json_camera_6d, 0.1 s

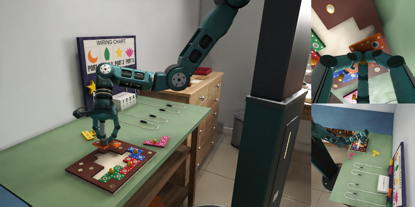R -182 134 766, -2 95 32, -6 -32 95, 6, tips 0 -10 151, 9 5 151, -12 7 151. Base. Camera 444, 0 -95 -33
{"arm": {"position": [-0.182, 0.134, 0.766], "rotation": [-0.998, 0.002, -0.059, -0.057, -0.319, 0.946], "gripper": 0.006, "thumb": [0.000, -0.010, 0.151], "index": [0.009, 0.005, 0.151], "middle": [-0.012, 0.007, 0.151]}, "base": [0.000, 0.000, 0.000]}

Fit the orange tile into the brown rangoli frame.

{"arm": {"position": [-0.182, 0.154, 0.766], "rotation": [-0.996, 0.032, -0.086, -0.092, -0.320, 0.943], "gripper": 0.029, "thumb": [0.000, 0.017, 0.133], "index": [-0.024, -0.013, 0.121], "middle": [0.022, -0.012, 0.121]}, "base": [0.000, 0.000, 0.000]}
